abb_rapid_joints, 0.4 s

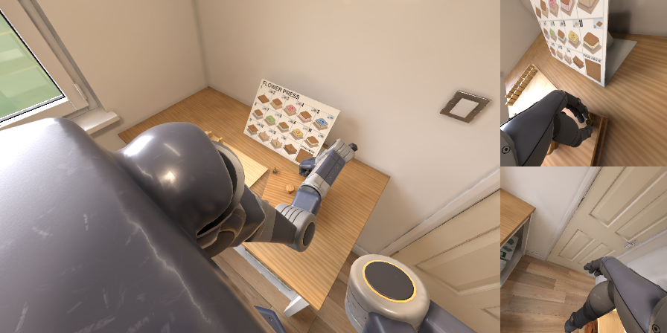R joints -46 68 81 127 -41 -98 -67, 420 -257 1134, 0 0 -100, 100 0 0, 96, tips 15 -12 123, 21 106 124, 4 106 125, -13 107 122, -28 104 102. L joints -3 42 31 49 -44 -77 71, 567 368 889, -2 -20 -98, -5 -98 20, 12, tips 16 -34 124, 24 -62 125, 6 -61 124, -10 -41 65, -21 -39 58. Torso joints 730. Base. Head 58 50. Camera 75 65 1587, 34 54 -77, 85 -53 0
T_ROB_R: MoveAbsJ [-46.4,67.9,80.6,126.8,-40.8,-98.2,-67.0], vmax, fine, tool0;
T_ROB_R: g_MoveTo 96.0;
T_ROB_R: Set_thumb [14.9,-12.0,123.1];
T_ROB_R: Set_index [21.1,105.6,124.2];
T_ROB_R: Set_middle [3.9,106.3,125.3];
T_ROB_R: Set_ring [-12.5,106.7,121.6];
T_ROB_R: Set_little [-28.2,104.4,102.2];
T_ROB_L: MoveAbsJ [-3.0,41.8,31.1,48.8,-44.3,-77.4,70.6], vmax, fine, tool0;
T_ROB_L: g_MoveTo 11.8;
T_ROB_L: Set_thumb [16.2,-34.3,124.0];
T_ROB_L: Set_index [23.7,-61.7,124.9];
T_ROB_L: Set_middle [6.3,-60.5,124.5];
T_ROB_L: Set_ring [-9.5,-40.6,64.9];
T_ROB_L: Set_little [-21.4,-39.3,58.4];
Set_torso [729.9];
Set_base [0.0,0.0,0.0];
Set_head [57.8,50.0];

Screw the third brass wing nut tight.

T_ROB_R: MoveAbsJ [-46.4,67.9,80.6,126.7,-40.8,-98.1,-66.9], vmax, fine, tool0;
T_ROB_L: MoveAbsJ [1.5,34.0,27.8,59.9,-21.5,-65.9,15.1], vmax, fine, tool0;
T_ROB_L: g_MoveTo 0.0;
T_ROB_L: Set_thumb [15.4,-40.7,122.1];
T_ROB_L: Set_index [22.8,-57.5,124.3];
T_ROB_L: Set_middle [6.3,-58.5,124.1];
T_ROB_L: Set_ring [-9.5,-40.4,60.1];
T_ROB_L: Set_little [-20.7,-39.3,54.4];
Set_base [-0.2,0.0,0.0];
